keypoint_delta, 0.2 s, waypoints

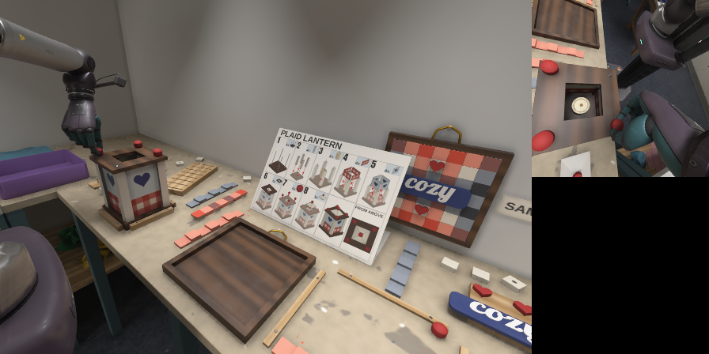R -487 250 706, -6 96 26, 24 27 -93, 10, tips 16 30 124, 15 64 125, 7 45 62, -10 43 56, -22 41 51. Base. Camera 466, 2 41 91, 100 -4 0

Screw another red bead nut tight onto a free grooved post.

R499502501502502488497497506t501500500i500500501m500500501r500500500l501499501 B500500500
